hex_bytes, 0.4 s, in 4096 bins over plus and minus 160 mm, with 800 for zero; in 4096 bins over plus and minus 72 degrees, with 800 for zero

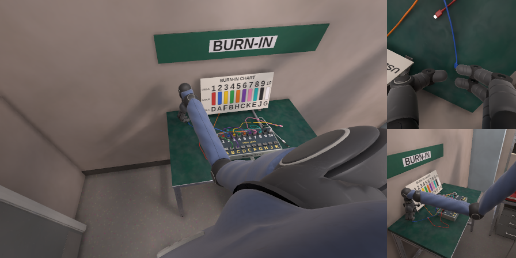R -29 896 841, 8 99 8, -84 11 -53, 16, tips 0 -20 158, 15 19 160, -15 19 160. Base. Head -35 50. Camera 952, 0 77 64, 100 0 0

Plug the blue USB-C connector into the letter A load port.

80D80983D72E81B82EE3E8008008008008008008008008007FF7FF7FE800800
